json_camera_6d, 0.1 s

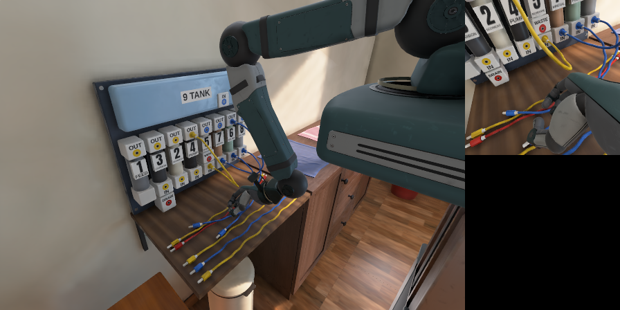R -14 177 691, -73 68 10, -8 -24 97, 11, tips 18 29 106, 17 65 108, 6 43 74. Camera 550, -2 -89 -45
{"arm": {"position": [-0.014, 0.177, 0.691], "rotation": [-0.680, -0.697, -0.227, -0.081, -0.236, 0.968], "gripper": 0.011, "thumb": [0.018, 0.029, 0.106], "index": [0.017, 0.065, 0.108], "middle": [0.006, 0.043, 0.074]}}

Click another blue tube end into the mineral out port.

{"arm": {"position": [-0.047, 0.212, 0.712], "rotation": [-0.677, -0.629, -0.382, -0.196, -0.346, 0.917], "gripper": 0.011, "thumb": [0.017, 0.028, 0.106], "index": [0.017, 0.065, 0.107], "middle": [0.006, 0.043, 0.074]}}
